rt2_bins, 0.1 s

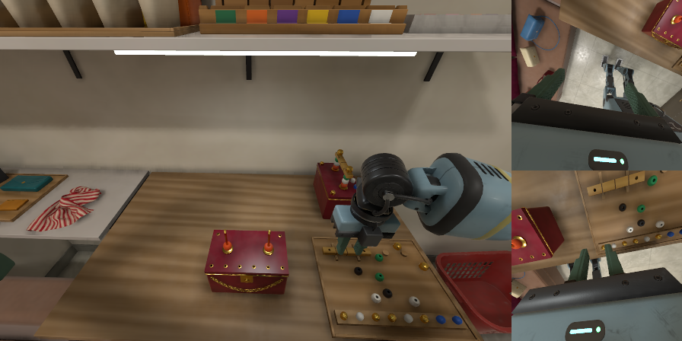R 390 -259 980, 0 1 -100, -15 -99 -1, 30. L 289 301 1205, 0 0 -100, 0 -100 0, 110. Base. Head -7 37. Camera 153 -11 1409, 79 -10 -60, -12 -99 0

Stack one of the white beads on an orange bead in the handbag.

0 123 112 119 128 128 128 186 128 128 128 128 128 128 0 128 128 128 128 128
